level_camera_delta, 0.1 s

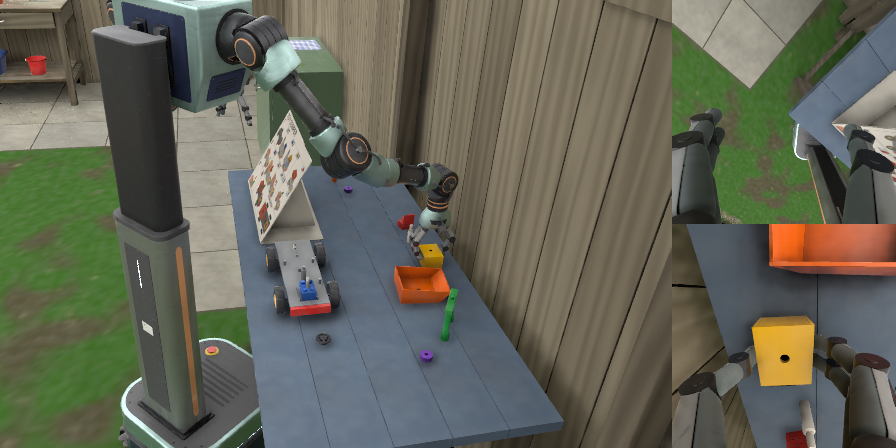R 309 943 1458, 0 100 0, -99 0 -17, 51, tips 0 -34 145, 12 34 146, -12 34 146. L -337 788 2078, 0 100 0, 79 0 -61, 126, tips 0 75 145, 12 -74 147, -12 -74 147. Base. Camera 1778, 2 51 86, 100 -4 0

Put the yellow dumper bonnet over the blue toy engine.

R497493499500507500485t500522494i500482496m500482496 L500500500 B500500500
